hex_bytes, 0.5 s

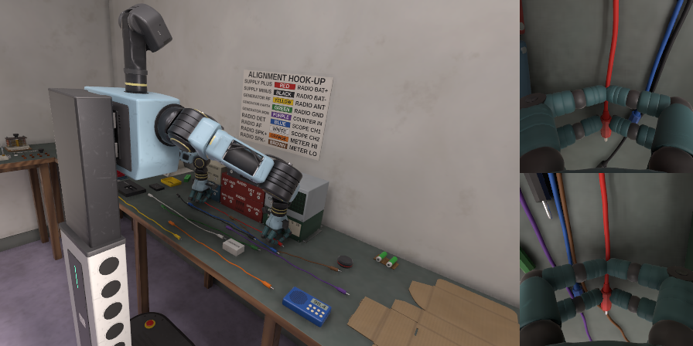R 120 618 958, 0 100 0, 77 0 64, 0, tips 19 -5 107, 19 6 107, -19 11 107, -19 -11 107. L -232 617 1249, 0 100 1, -44 0 -90, 0, tips 19 5 108, 19 -6 107, -19 -11 108, -19 10 107. Base. Camera 1403, 3 32 95, 100 -10 0

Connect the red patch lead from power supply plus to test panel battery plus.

8047F972F800800800FFF8008008008008008008008008008008008007FB804734800800800FFF800800800800800800800800800800800800800800800
